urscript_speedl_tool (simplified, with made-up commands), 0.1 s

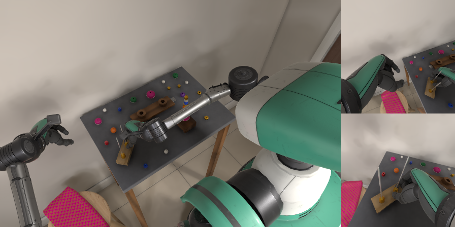R -176 803 453, -37 91 -18, -43 0 90, 6, tips 15 31 125, 16 60 126, 6 43 74, -10 40 66, -21 39 60. L -321 620 370, 34 91 26, 59 1 -81, 13, tips 15 -27 124, 15 -66 125, 6 -44 74, -10 -40 66, -22 -39 59. Base. Camera 841, -1 81 59, 100 1 0

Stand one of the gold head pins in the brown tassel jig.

right: speedl(in_tool([0.000, 0.000, 0.000, 0.00, 0.00, 0.00]), a=5)
right: rq_move(255)
right: set_thumb([0.005, 0.018, -0.004])
right: set_index([0.004, -0.014, -0.002])
right: set_middle([0.000, 0.000, -0.010])
right: set_ring([0.000, 0.000, -0.010])
right: set_little([0.005, 0.000, -0.010])
left: speedl(in_tool([0.000, 0.000, 0.000, 0.00, 0.00, 0.00]), a=5)
left: rq_move(220)
left: set_thumb([0.000, 0.000, 0.000])
left: set_index([0.000, 0.000, 0.000])
left: set_middle([0.000, 0.000, 0.000])
left: set_ring([0.000, 0.000, 0.000])
left: set_little([0.000, 0.000, 0.000])
set_base([0.000, 0.000, 0.00])
